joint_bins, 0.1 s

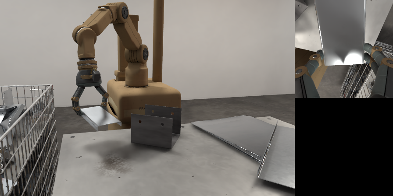R joints 40 40 84 -5 59 10, 376 -221 99, 17 5 -98, 30 -95 0, 66, tips 0 -41 122, 10 39 123, -10 39 123. Torso joints 520. Camera 1100 -249 299, -94 27 -22, 28 96 1

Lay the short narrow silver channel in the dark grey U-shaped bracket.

127 125 129 127 129 127 123 128 128 128 128 128 128 128 128 128 128
